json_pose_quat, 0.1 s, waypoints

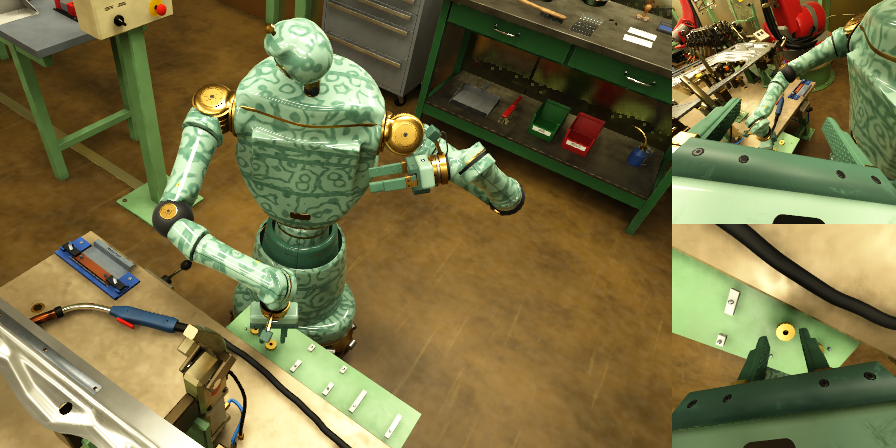R 519 -22 709, 1 -2 -100, 15 -99 2, 41. L 363 166 1129, 10 -95 -29, -91 3 -41, 110. Base. Camera 1219 66 1824, -71 3 -70, -7 99 11
{"right": {"position": [0.519, -0.022, 0.709], "rotation": [0.010, 0.997, 0.076, 0.005], "gripper": 0.041}, "left": {"position": [0.363, 0.166, 1.129], "rotation": [0.293, 0.465, -0.655, 0.519], "gripper": 0.110}, "base": [0.000, 0.000, 0.000]}

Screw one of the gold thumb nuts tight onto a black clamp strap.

{"right": {"position": [0.515, -0.025, 0.680], "rotation": [0.008, 0.997, 0.077, 0.007]}, "left": {"rotation": [0.290, 0.466, -0.655, 0.519]}}
